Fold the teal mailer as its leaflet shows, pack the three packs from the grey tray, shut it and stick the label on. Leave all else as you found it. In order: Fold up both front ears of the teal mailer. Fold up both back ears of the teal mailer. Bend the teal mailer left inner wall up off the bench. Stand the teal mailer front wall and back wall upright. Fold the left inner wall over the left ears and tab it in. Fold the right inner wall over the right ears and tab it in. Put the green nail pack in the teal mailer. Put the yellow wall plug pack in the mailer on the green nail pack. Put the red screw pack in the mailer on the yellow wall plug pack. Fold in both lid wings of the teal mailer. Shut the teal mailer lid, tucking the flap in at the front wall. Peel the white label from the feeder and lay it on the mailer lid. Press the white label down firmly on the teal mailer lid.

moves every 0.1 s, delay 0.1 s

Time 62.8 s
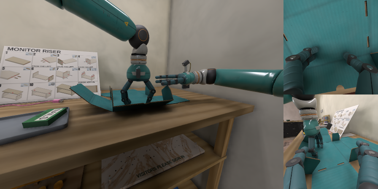C513 R525508367401511498498503600125t500431647i512573647m488574647e595499297 L498527346498600506600502502067t500541645i512460647m488453646e440446304 E497513

R499512518483503496500t500494498 Li500497500m500503501
R500513511483505497500 Lt500503501i500497500
R500513507483505498500 Lt500504501m500502501
R500512505485503499500
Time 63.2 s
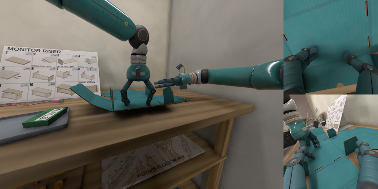C513 R524513374401516500505532595126t500426646i512573647m488574647e589496301 L497527346498600506600502502070t500542645i512456647m488453646e440446304 E497513

R500507500491499500500
R500502493497496500500 Li500499500
R500497488504496502500 Lt500504501m500501501
R501493484510497503500
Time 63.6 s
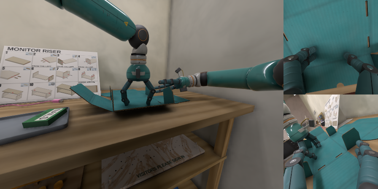C513 R524514371401515495501537593126t500425646i512573647m488574647e589497300 L497527346498600506600502501070t500542645i512455647m488454646e440446304 E497513

R502491480512498505500
R502490477512500506500
R501492475510501506500
R501494473508501505500
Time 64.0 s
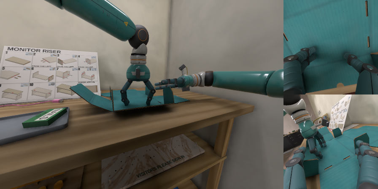C513 R525510361400508497499520598126t500425646i512573647m488574647e601504290 L497527346498600506600502502070t500542645i512455647m488454646e440446304 E497513

R501497474506500504500
R501499475503500503500
R500501478
R500502481499500501500
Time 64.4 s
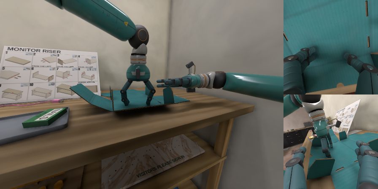C513 R525508349400504498499515599126t500425646i512573647m488574647e609509281 L497527346498600506600502502070t500542645i512455647m488454646e440446304 E497513

R500502486498499500500
R500502490498499500500
R500502496
R500502499499500500500
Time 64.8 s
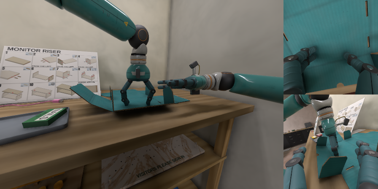C513 R525509344400504498498516599126t500425646i512573647m488574647e612510277 L497527346498600506600502501070t500542645i512455647m488454646e440446304 E497513

R500501501
hold
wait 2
R500501502
hold
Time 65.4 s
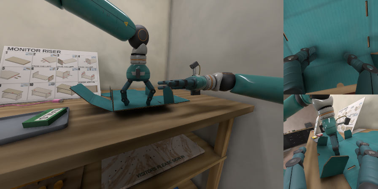C513 R525509344400504498498517599126t500425646i512573647m488574647e612510277 L497527346498600506600502501070t500542645i512455647m488454646e440446304 E497513

hold
hold
R500501507501500500500
R500500514
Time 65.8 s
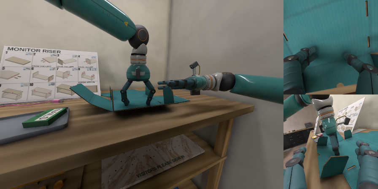C513 R525509345400504498498516599126t500425646i512573647m488574647e611510278 L497527347498600506600502502070t500542645i512455647m488454646e440446304 E497513

R500499519502500500500
R500499523
R500500525501500499500
R500501525
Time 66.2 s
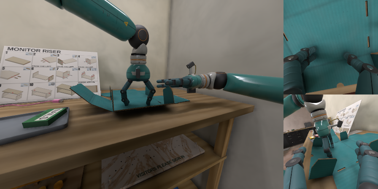C513 R525508354400505497498514599126t500425646i512573647m488574647e605508285 L497527346498600506600502501070t500542645i512455647m488454646e440446304 E497513

R501500524500501498500
R505500522501503497500
R517500518501508498500e508492500
R527502513501512498500
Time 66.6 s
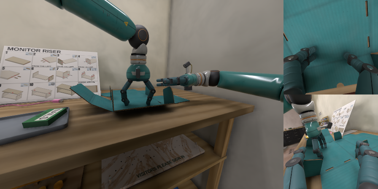C513 R530508364400508506507513599126t500425646i512573647m488574647e603505289 L497527346498600506600502501070t500542645i512455647m488454646e440446304 E497513

R528509511502512497500
R523517513503509495500
R514527516504504492500
R507533518505500490500
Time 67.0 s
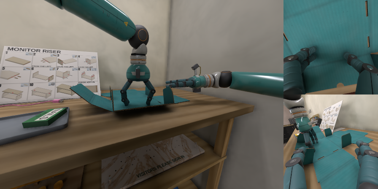C513 R538515369403515517518507598126t500425646i512573647m488574647e607505286 L497527346498600506600502501070t500542645i512455647m488454646e440446304 E497513

R503532516504498491500
R502525512503499493500
R501514507502500496500
hold
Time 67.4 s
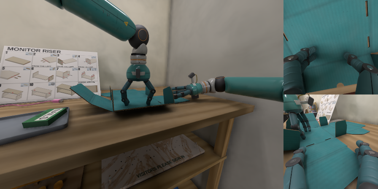C513 R539526374404524516517500599126t500425646i512573647m488574647e600504291 L497527346498600506600502501070t500542645i512455647m488454646e440446304 E497513

R500501501
hold
R500500501 Lt500505501i500499500
R501495500 L499512498t500511502i500492501m500494502
R501489499 L499510498t500524503i500480502m500486503
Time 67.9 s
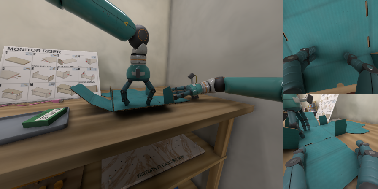C513 R539525374404524516517500599126t500425646i512573647m488574647e601504291 L497527346498600506600502501072t500542645i512453647m488454646e440446304 E497513

R502482498 L500508498t500529502i500478501m500474501
R502478497 L500506498t500528498i500482499
R502477497e512488498 L499504499t500519496i500489498m500480497
R501480497 L499499499t500512495m500488497
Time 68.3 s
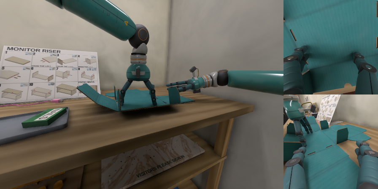C513 R540514372404524516517500599126t500425646i512573647m488574647e606500289 L497527346498600505600502501126t500577645i512428647m488426647e440445304 E497513

R500488498 L500495499m500495498
R500496499 L500494500500499501500t500501499m500501500
L499496503500497500500t500496502m500503501
L498498504500496500500
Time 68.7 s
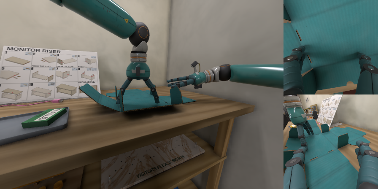C513 R540512372404524516517500599126t500425646i512573647m488574647e607499289 L497525346497600505600503503126t500579644i512426647m488425646e440444304 E497513

L497499505500494500500
L497500506500493500500t500498501
L497501506500493500500
L497501506500494501500
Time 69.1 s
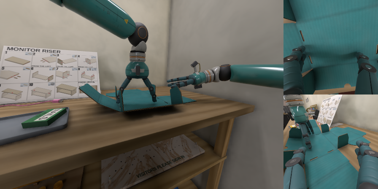C513 R540512372404524516517500599126t500425646i512573647m488574647e607499289 L495525349496600505599503514126t500575645i512426647m488426647e440445304 E497513

L497501506500493501500
L497501505500493500500
L497500505500493500500
L497500506500493500500
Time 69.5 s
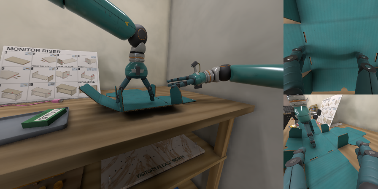C513 R540512372404524516517500599126t500425646i512573647m488574647e607499289 L494525351495600505597504523126t500575645i512426647m488426647e441445304 E497513

L497501506500494500500
L497502505500494500500
L498503504500495500500
L498506503500497500500
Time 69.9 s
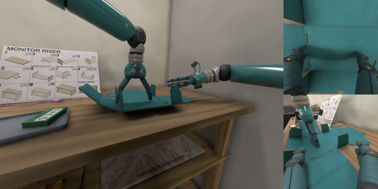C513 R540513372404524516517500599126t500425646i512573647m488574647e607499289 L493526353495600504595504532126t500575645i512426647m488426647e442447304 E497513

L499509502500498500500
L500510501
L500509500
L499511500
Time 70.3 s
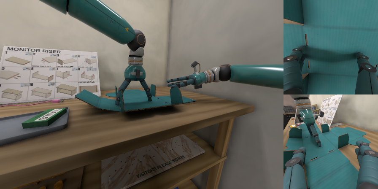C513 R540512372404524516517500599126t500425646i512573647m488574647e607499289 L493528354496600505594503534126t500576645i512426647m488425646e442448305 E497513

Lm500502501
hold
Lt500498501m500503501
hold
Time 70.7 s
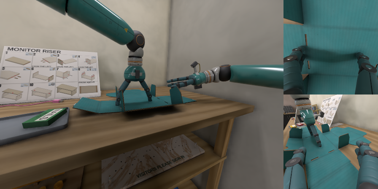C513 R540513372404524516517500599126t500425646i512573647m488574647e607499289 L493528354496600505594502534126t500576645i512426647m488425646e442448305 E497513

hold
L500510499t500497502
R500501498500499500500 L500510499499501501500m500504502
R500501489501498501500 L501510498499504501500
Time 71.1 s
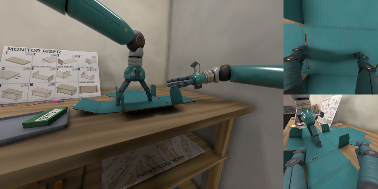C513 R540513371404524516516500599126t500425646i512573647m488574647e607499289 L493528354497600505594501534126t500576645i512426647m488424646e441448305 E497513

R500502481502497501500 L502510497499506502500t500496501e506500500
R500503477502497502500 L503510496499507502500m500505502e505501500
R499502476502497503500 L503510495499508502500
R498502476503496502500 L503510495499508502500
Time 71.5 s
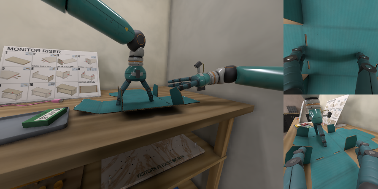C513 R539513361403521512512497599126t500425646i512573647m488574647e613503282 L495528353497600505597501525126t500577645i512426647m488425646e442447305 E497513

R499501477503496502500 L503510496499507502500t500495502m500506502
R499502476502496502500 L503510496499508502500
R499502476502496502500 L503510496499508502500t500494502
R499502476502496503500 L503510496499508502500t500493503
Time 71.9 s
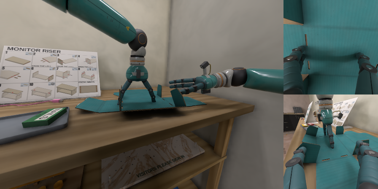C513 R539513350402518507506493600126t500425646i512573647m488574647e618506275 L496528352498600506599501515126t500577644i512426647m488425646e442447305 E497513

R499502476502497503500e510504484 L503510495499508502500m500506503
R499503476503497502500e510502484 L503510495499508502500m500507503
R499502477503496502500 L503510496499508502500t500493503
R499502480502497502500 L503510496499507502500t500492503
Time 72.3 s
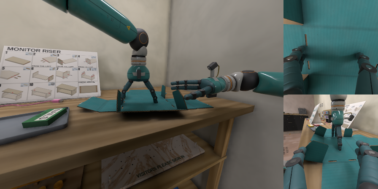C513 R538514339401514503502489599126t500425646i512573647m488574647e622508267 L498528351499600506600501505126t500577645i512426647m488425646e443448305 E497513

R499502486501498502500 L502510497499505502500m500508503
R500501493
hold
Lt500492504m500509503
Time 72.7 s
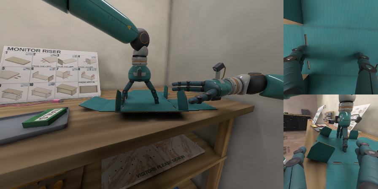C513 R538514335401513502500488599126t500425646i512573647m488574647e623509264 L499528351499600506600501502126t500576645i512426647m488425646e443448305 E497513

Lt500491504
R499501501 L499510498
R495501501500499500500 L496510499m500509503
R489502501 L492510500
R484503500 L486510501m500509503
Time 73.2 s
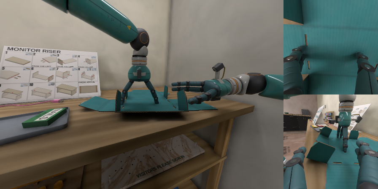C513 R537515335401512501499488599126t500425646i512573647m488574647e622509265 L498528351499600506600501501126t500576645i512426647m488425646e442447305 E497513

R481504500500499500500 L483510502t500490503
R481504502 L486507502
R484503503501500500500 L491504502
R491501502 L498501500t500489504
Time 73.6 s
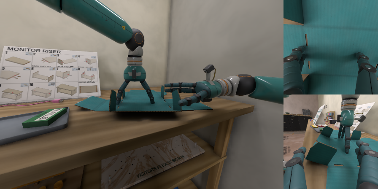C513 R528516335401512500498487599126t500425646i512573647m488574647e619512268 L493528352499600506600501501126t500575645i512426647m488426647e438447304 E497513

R496501501 L506498497500500502500
L513499495
L517501495500500502500t500496501m500498499
L513506496t500500499m500494498
